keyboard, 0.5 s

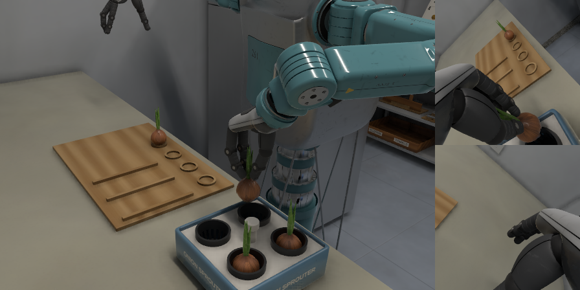R -260 231 1226, 0 100 0, -91 0 -42, 96, tips 15 -12 123, 21 106 124, 4 106 125. L 58 356 622, -1 100 0, 68 1 -73, 4, tips 15 -35 124, 21 -55 126, 4 -52 125. Base. Camera 1345, 0 44 90, 100 -1 0

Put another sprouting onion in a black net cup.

L> d8 f4 s17 x4
